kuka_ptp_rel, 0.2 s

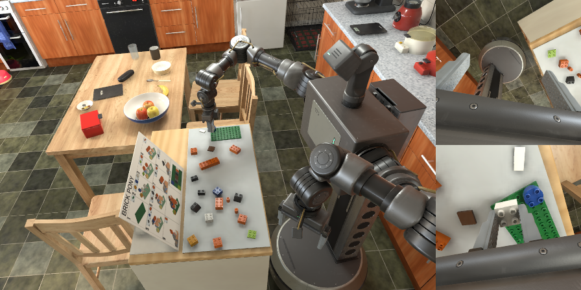R joints 108 56 -118 101 -75 6 -23, 494 -442 75, 1 0 -100, -41 -91 0, 30. L joints 153 51 -121 135 -80 41 -153, 350 339 302, 0 0 -100, 64 -77 0, 110. Torso joints 724. Base. Camera 600 730 1078, -8 -72 -69, -98 19 -8

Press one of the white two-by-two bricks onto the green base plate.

R: PTP_REL {A1 2.63, A2 3.62, A3 -2.73, A4 6.59, A5 0.73, A6 -1.08, A7 -5.22}
R: GRIP(1.2)
L: PTP_REL {A1 0.20, A2 -0.10, A3 0.07, A4 -0.12, A5 -0.10, A6 0.27, A7 -0.07}
SET_torso({t1 -1.5})
